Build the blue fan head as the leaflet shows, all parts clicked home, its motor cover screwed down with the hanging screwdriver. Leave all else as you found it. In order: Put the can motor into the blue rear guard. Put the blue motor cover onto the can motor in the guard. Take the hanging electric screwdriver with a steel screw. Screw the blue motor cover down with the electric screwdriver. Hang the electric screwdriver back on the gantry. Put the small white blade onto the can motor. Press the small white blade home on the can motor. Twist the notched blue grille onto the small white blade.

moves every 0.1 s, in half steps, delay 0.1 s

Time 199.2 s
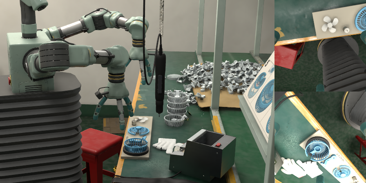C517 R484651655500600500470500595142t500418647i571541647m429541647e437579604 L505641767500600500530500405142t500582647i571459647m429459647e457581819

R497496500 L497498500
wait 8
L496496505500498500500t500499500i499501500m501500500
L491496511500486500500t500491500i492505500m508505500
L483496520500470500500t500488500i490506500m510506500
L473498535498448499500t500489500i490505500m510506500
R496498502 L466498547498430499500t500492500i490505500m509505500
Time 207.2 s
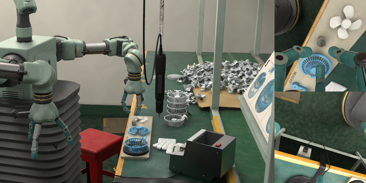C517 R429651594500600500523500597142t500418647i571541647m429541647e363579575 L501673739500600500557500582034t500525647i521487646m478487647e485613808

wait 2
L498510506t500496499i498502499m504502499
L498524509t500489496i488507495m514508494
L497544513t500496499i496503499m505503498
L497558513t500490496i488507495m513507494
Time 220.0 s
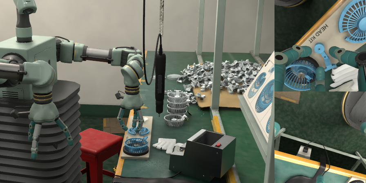C517 R429651594500600500523500597142t500418647i571541647m429541647e363579575 L499674696500600500534500594038t500526646i522487647m475485647e495616766

L499496502500518500500
hold
hold
hold
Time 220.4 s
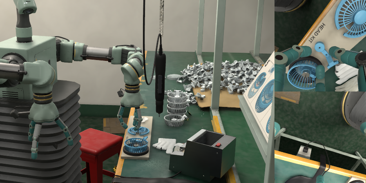C517 R429651594500600500523500597142t500418647i571541647m429541647e363579575 L499673696500600500542500591036t500526646i522487647m477487647e495616766

hold
L501514498500502500500t500493501i495503500m505503500
L505530494500504500500t500490501
L505548491500506500500t500495500i495503500m505503500
L504554493t500496500i495503500m505503500
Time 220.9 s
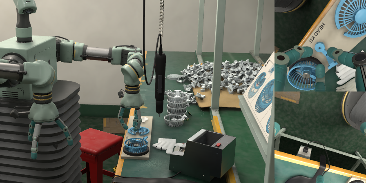C517 R429651594500600500523500597142t500418647i571541647m429541647e363579575 L499675696500600500544500590027t500520647i519489647m480489647e495617766

L501550496498504499500t500496498i496502498m504502498
L500542500t500488495i487507493m513507493
L503526505t500496499i495503498m505503498
L508512509t500493497i489506495m511507495
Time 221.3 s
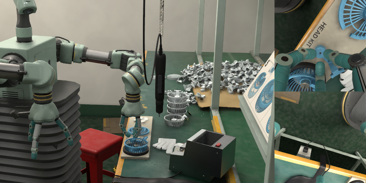C517 R429651594500600500523500597142t500418647i571541647m429541647e363579575 L500684694500600500546500589006t500510644i510494643m490494643e495623765

L511504512t500506503i505497504m495497504
L513500513t500507503
hold
Li506497503m494497503
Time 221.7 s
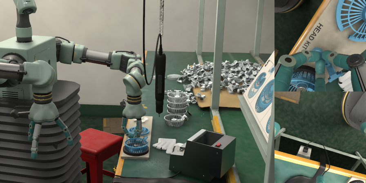C517 R429651594500600500523500597142t500418647i571541647m429541647e363579575 L501685695500600500546500589007t500514646i509494644m491494644e495623766

Li506499502m494498502
Li507499503
Li507499503m494498503
Li508500503m498500501
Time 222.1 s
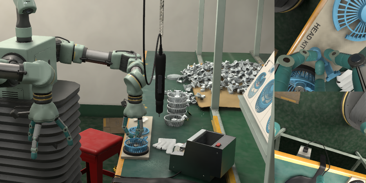C517 R429651594500600500523500597142t500418647i571541647m429541647e363579575 L502685696500600500546500589014t500516647i511492645m486492646e495623766

L497492503t500508500i516495503m494496500
L497476503t500510500i520493502m494496499
L497452503500502500500i520492502
L497424503500506500500i508496500
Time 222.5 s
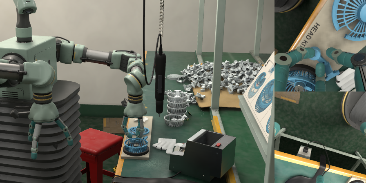C517 R429651594500600500523500597142t500418647i571541647m429541647e363579575 L502684696500600500546500589030t500523647i522489647m481489647e495622766

L497424503500510500500i497500499
L499448502500514500500i493502499
L499478502502514501500
L499494502i496501500
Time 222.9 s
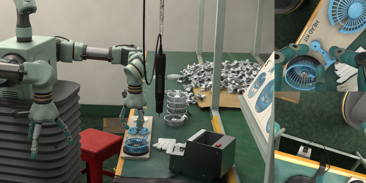C517 R429651594500600500523500597142t500418647i571541647m429541647e363579575 L502673696500600500550500586038t500526647i525486647m478487647e496614766

hold
hold
hold
hold
L494512498498494499500t500495500i496503500m504502500
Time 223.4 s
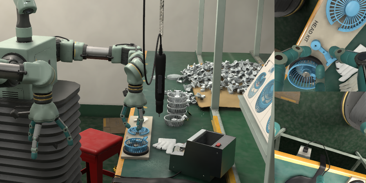C517 R429651594500600500523500597142t500418647i571541647m429541647e363579575 L502673696500600500553500585036t500526647i523487647m478487647e496614766

L488528493498488499500t500494500i495503500m505503500
L485546490497486500500t500494500i495503500
L486554491500486500500t500494500i495503500m505503500
L491552495500490500500t500498499i498501499m502501499
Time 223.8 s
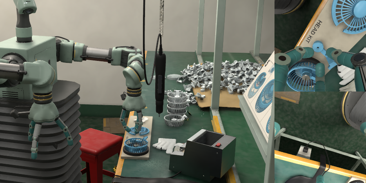C517 R429651594500600500523500597142t500418647i571541647m429541647e363579575 L500678695500600500548500587025t500520647i518490647m482490647e495617765

L496544499t500492496i490506495m510506495
L502526504t500498500i498501500m502501500
L505512509t500493498i491505496m509505496
L510502513t500486493i483510489m517510489
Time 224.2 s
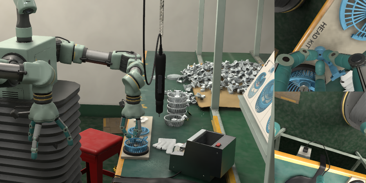C517 R429651594500600500523500597142t500418647i571541647m429541647e363579575 L500685694500600500545500589012t500514645i512493645m488493645e495623764

L511500515t500481489i477514483m523513483
L509498510t500507504i507496505m492496505
hold
Li508495505
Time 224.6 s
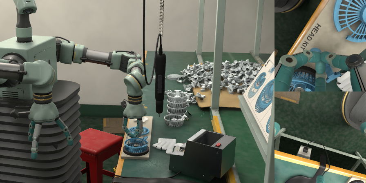C517 R429651594500600500523500597142t500418647i571541647m429541647e363579575 L502685696500600500545500589002t500511645i508496643m492496643e495623766

Lt500503501i506496503m494496503
Li506496502
Li506496503m495496503
L496492502t500508500i513492502m490494501
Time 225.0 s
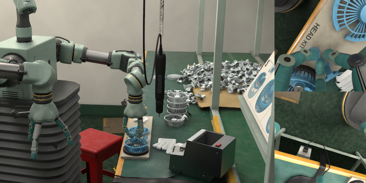C517 R429651594500600500523500597142t500418647i571541647m429541647e363579575 L502685696500600500545500589013t500516647i511494645m487492646e495623766

L496474502t500510500i517489502m491495500
L496450502500502500500i518489502m494497499
L499426502500506500500t500504500i506496501
L497426503500510500500i498501500
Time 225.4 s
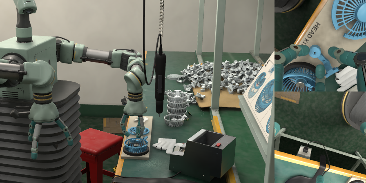C517 R429651594500600500523500597142t500418647i571541647m429541647e363579575 L502679696500600500546500589039t500525647i528484647m478487647e495619766

L497450503500514500500i495503499
L497478503500514500500i496503499
L499494502
hold
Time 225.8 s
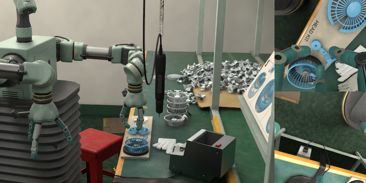C517 R429651594500600500523500597142t500418647i571541647m429541647e363579575 L502673696500600500552500585036t500526647i523487647m478487647e496614766

hold
hold
L493512496500494500500t500495500i493504500m504502500
L488528493500490500500i491505500
L485546490499486502500t500495500i495502500m504502500
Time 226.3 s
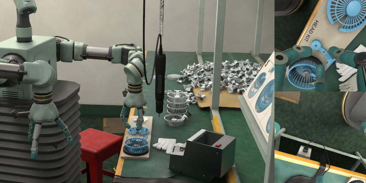C517 R429651594500600500523500597142t500418647i571541647m429541647e363579575 L501675695500600500551500586028t500522647i518490647m480488647e495616766

L486554491500486500500t500495500i496502500m504503500
L490552497t500495500m504503500
L494542501t500499500m501501500
L502526504t500493497i491506496m509505496
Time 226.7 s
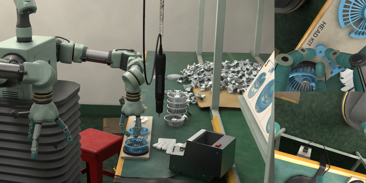C517 R429651594500600500523500597142t500418647i571541647m429541647e363579575 L499683694500600500546500589019t500517647i515491647m484491647e495620764

L508512509t500499500i499501500m502501500
L511504512t500495498i494504497m506503497
L511500515t500502501i502498501m499499501
Li503498501m499499501
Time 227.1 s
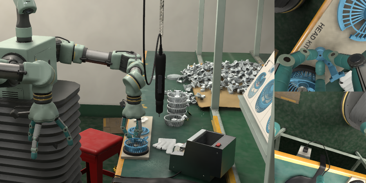C517 R429651594500600500523500597142t500418647i571541647m429541647e363579575 L501685695500600500546500589011t500513645i512494646m487493645e495623765

Lm498499502
L502500504m499500501
Li503500501
Li503501501
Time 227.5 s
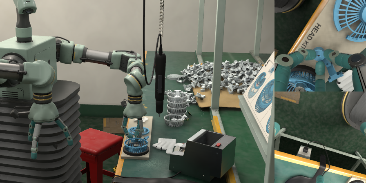C517 R429651594500600500523500597142t500418647i571541647m429541647e363579575 L502685696500600500545500589016t500516646i514490646m486492647e495623766

hold
L497492503t500509500i511497501m493496499
L497474503t500510501i514496501m492495500
L497450503500502500500t500508500i514495501
L499422502500506500500i503498500
